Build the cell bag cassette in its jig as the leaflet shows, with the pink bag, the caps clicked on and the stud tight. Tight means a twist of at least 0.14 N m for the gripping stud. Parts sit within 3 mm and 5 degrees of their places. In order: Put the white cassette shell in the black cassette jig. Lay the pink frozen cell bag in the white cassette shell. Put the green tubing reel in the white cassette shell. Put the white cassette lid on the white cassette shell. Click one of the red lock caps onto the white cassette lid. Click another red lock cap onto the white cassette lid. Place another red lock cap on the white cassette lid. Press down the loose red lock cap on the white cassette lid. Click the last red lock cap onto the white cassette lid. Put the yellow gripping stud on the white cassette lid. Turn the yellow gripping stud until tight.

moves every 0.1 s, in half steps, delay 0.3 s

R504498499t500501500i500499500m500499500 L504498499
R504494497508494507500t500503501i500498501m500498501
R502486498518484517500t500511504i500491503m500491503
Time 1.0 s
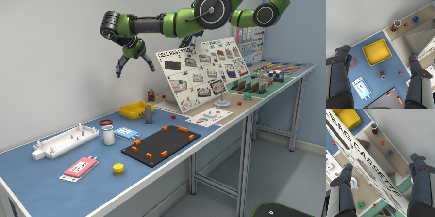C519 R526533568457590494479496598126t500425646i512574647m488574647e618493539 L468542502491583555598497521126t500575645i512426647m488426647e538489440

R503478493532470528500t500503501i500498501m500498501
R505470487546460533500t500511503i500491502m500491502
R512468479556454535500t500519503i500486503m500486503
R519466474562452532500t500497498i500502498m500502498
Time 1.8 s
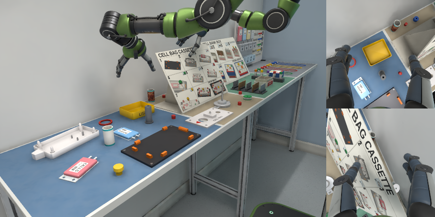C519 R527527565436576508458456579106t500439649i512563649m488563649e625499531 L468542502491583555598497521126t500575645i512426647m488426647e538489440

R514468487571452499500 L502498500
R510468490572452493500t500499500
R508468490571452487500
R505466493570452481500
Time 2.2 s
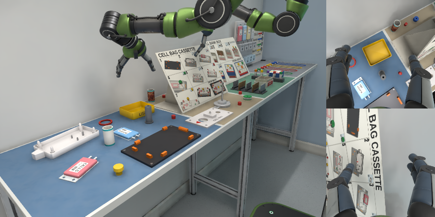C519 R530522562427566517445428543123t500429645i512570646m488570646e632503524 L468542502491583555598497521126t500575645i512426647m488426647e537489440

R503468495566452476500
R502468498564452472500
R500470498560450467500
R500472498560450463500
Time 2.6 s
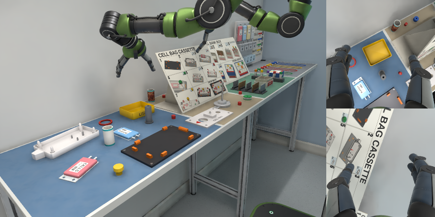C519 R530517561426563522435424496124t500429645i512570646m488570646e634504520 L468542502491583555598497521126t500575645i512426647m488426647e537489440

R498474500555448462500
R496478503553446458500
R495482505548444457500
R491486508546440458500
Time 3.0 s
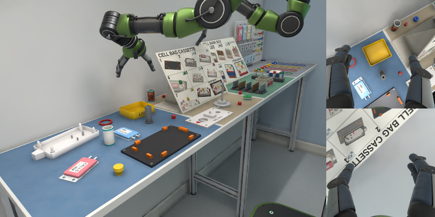C519 R530512560431568524430446453124t500429645i512570646m488570646e631504518 L468542502491583555598497521126t500575645i512426647m488426647e537489440

R490490512542438458500
R487496515540436459500
R485498517538434459500
R485502517536432460500
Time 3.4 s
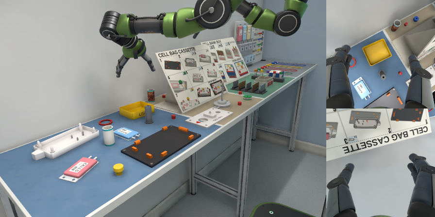C519 R529510561440577523442478422124t500429645i512570646m488570646e627503517 L467542502491583555598497521126t500575645i512426647m488426647e537489440

R485504517533432462500
R486504519529432465500
R487502517524438470500
R489502515520450477500
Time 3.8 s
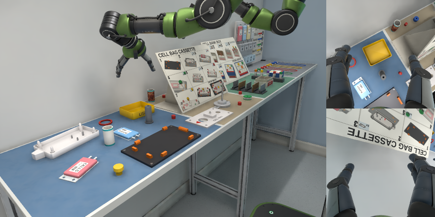C519 R526510564451585520473507404124t500429645i512570646m488570646e625502518 L467542502491583555598497521126t500575645i512426647m488426647e537489440

R494500509513466485500
R497500507508480490500
R501500504505488495500
R502500502504492497500
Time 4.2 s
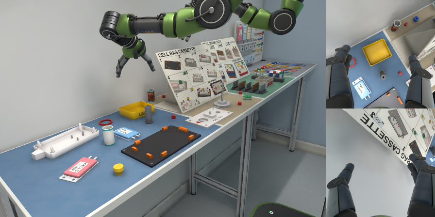C519 R524511566459590517508522403124t500429645i512570646m488570646e624501519 L468542502491583555598497521126t500575645i512426647m488426647e537489440

hold
hold
hold
hold
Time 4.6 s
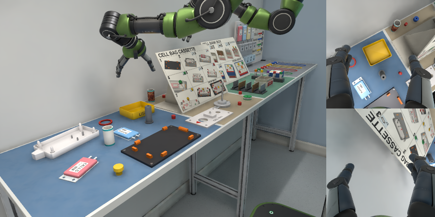C519 R523511567461591517517524404124t500429645i512570646m488570646e624501519 L468542502491583555598497521126t500575645i512426647m488426647e538489440

hold
hold
R506498501
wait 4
B498503505
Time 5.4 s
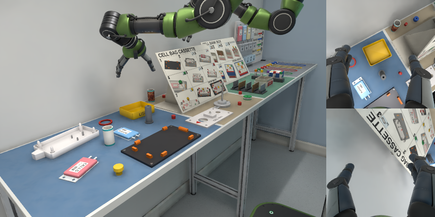C519 R523511567461591517517525405124t500429645i512570646m488570646e624501519 L467542502491583555598497521126t500575645i512426647m488426647e537489440

B493512518
B486523535
B480533550
B475541561
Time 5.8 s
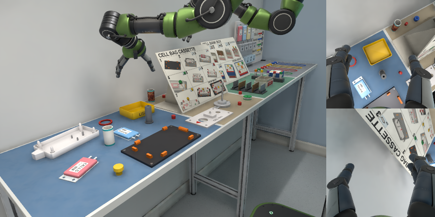C519 R522511565461591516518524405124t500429645i512570646m488570646e624501519 L467542500491583555598497522126t500575645i512426647m488426647e538489439

B472545568
B471546570
B473542566
B477536556
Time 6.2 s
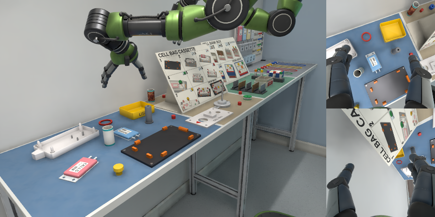C519 R505511529459591510532524409124t500429645i512570646m488570646e614501501 L461542455482583553593497536126t500575645i512426647m488426647e539489411

B483527542
B490517526
R500502510 B498506511
B509499507
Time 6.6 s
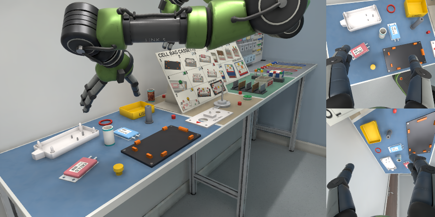C519 R493511482458591503548525416124t500429645i512570646m488570646e604501475 L462542402473583550585496552126t500575645i512426647m488426647e548489372

B520495513
B531494522
B539494527
B546494531
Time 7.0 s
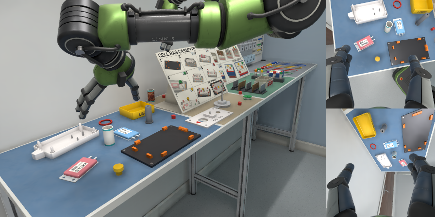C519 R490510475458591501551525418124t500429645i512570646m488570646e601501468 L462541394471583548583497556126t500575645i512426647m488426647e550488363

B548494533
B547493533
B542494530
B535494525
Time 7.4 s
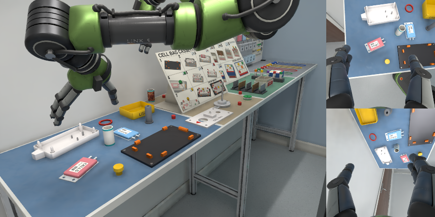C519 R469511469458591497558525422124t500429645i512570646m488570646e583501471 L448542386467583545578497562126t500575645i512426647m488426647e540488362

B525496519
B514497511
B507499505
B510496508
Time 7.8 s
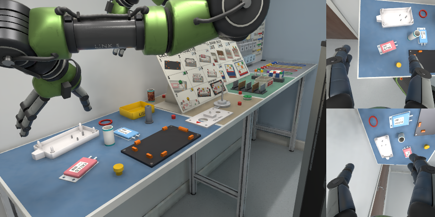C519 R449511462459591494564524427124t500429645i512570646m488570646e562501473 L435542377464583542573497568126t500575645i512426647m488426647e529489360

B521492516
B533488525
B541486530
B546484533
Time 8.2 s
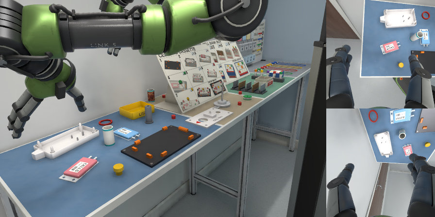C519 R446510458458591493566525429124t500429645i512570646m488570646e556501473 L434541373462583542571497570126t500575645i512426647m488426647e526489360

B547483534
B543484533
B536487528
B527490521
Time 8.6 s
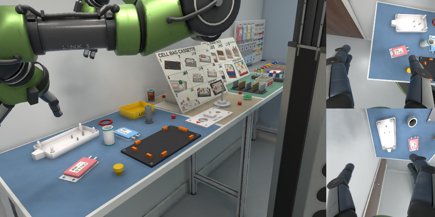C519 R424511452460591489572524435124t500429645i512570646m488570646e536501476 L420542366459583538565497576126t500575645i512426647m488426647e515488360

B517494513
R506496501500500500500
hold
hold
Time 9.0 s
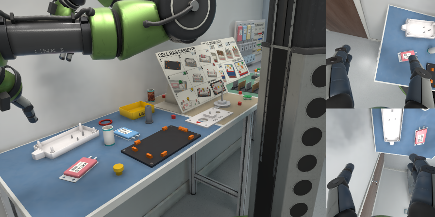C519 R410511445460591486577524441124t500429645i512570646m488570646e518501477 L412542359456583535559497581126t500575645i512426647m488426647e507489360

hold
hold
hold
R498534502497500496500
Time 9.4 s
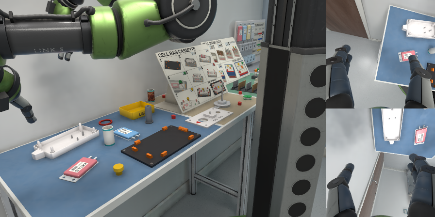C519 R410511444460591486577525441124t500429645i512570646m488570646e516501477 L413542358456583535558497581126t500575645i512426647m488426647e506489360

R500566502495498495500
R503604504494498491500
R501624504492496489500
R499640504491498488500
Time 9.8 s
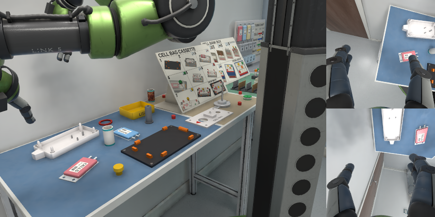C519 R409513444461591486577523441124t500429645i512570646m488570646e516501477 L412542358456583535558497581126t500575645i512426647m488426647e505488360

R496646503489496486500
R495646503489498486500
R496646503489496486500
R497642505491498488500
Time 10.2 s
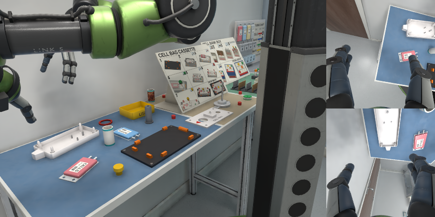C519 R409533444468593481579516441124t500429645i512570646m488570646e518502479 L412542358456583535558497581126t500575645i512426647m488426647e505489360

R499636504491496488500
R500612502492498489500
R501588504
R500556502495500495500
